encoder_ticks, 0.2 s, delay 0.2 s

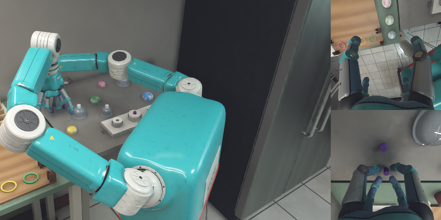R joints 92 34 -86 41 -78 84 102, 636 -242 27, 0 0 -100, -21 98 0, 26, tips 0 -20 123, 21 0 123, 0 20 123, -21 0 123. L joints 117 42 -67 85 -62 107 -15, 413 76 301, 0 0 -100, 0 -100 0, 126, tips 0 73 123, 73 0 123, 0 -73 123, -73 0 123. Torso joints 359. Base. Camera -204 941 1023, 22 -79 -57, -94 -33 10
3091,2437,1069,2516,1158,3004,3211,26,0,-20,123,21,0,123,0,20,123,-21,0,123,3384,2525,1291,3018,1345,3263,1882,126,0,73,123,73,0,123,0,-73,123,-73,0,123,359,0,0,2048

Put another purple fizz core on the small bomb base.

3088,2436,1068,2517,1157,3000,3213,12,0,-12,123,13,0,123,0,13,123,-15,0,123,3385,2525,1291,3018,1345,3263,1883,126,0,73,123,73,0,123,0,-73,123,-73,0,123,359,0,0,2048
